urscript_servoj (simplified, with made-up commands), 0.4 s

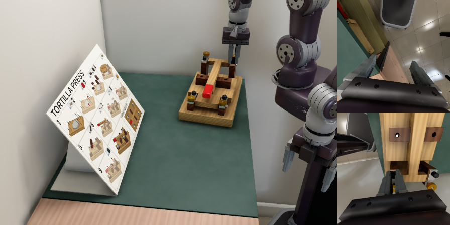R joints 104 2 24 123 1 31 38, -7 -457 999, 0 -1 -100, 60 -80 1, 13. L joints -31 10 35 103 0 32 31, 350 18 954, 0 0 -100, 0 100 0, 94. Torso joints 721. Base. Camera 1078 224 1602, -61 -57 -56, -68 73 -1
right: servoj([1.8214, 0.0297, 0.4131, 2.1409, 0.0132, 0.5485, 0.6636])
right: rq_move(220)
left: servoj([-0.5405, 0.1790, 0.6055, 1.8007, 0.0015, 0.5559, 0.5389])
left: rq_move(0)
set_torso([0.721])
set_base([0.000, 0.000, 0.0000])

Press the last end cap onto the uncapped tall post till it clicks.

right: servoj([1.8207, 0.0509, 0.4290, 2.1385, 0.0110, 0.5289, 0.6647])
right: rq_move(255)
left: servoj([-0.5442, 0.1757, 0.6008, 1.7999, -0.0008, 0.5652, 0.5446])
set_torso([0.719])
set_base([0.000, 0.000, -0.0003])
